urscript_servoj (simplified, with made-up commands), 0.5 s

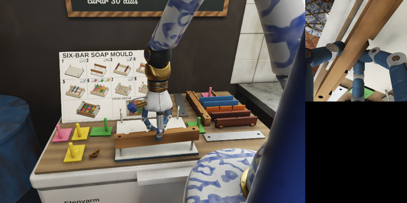R joints -49 21 -13 126 10 37 28, 338 219 952, -4 -1 -100, 100 2 -4, 16, tips 0 -27 146, 6 9 141, -6 9 140. Torso joints 585. Base. Camera -184 301 1336, 88 -11 -46, -12 -99 1
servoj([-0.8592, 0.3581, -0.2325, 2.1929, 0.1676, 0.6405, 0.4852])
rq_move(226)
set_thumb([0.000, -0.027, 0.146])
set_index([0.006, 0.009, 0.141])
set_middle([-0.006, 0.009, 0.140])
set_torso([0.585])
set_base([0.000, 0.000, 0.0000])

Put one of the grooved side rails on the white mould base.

servoj([-0.8673, 0.4362, -0.2441, 2.2013, 0.2312, 0.5625, 0.4271])
rq_move(254)
set_thumb([0.000, 0.006, 0.128])
set_index([-0.013, -0.008, 0.123])
set_middle([0.012, -0.007, 0.123])
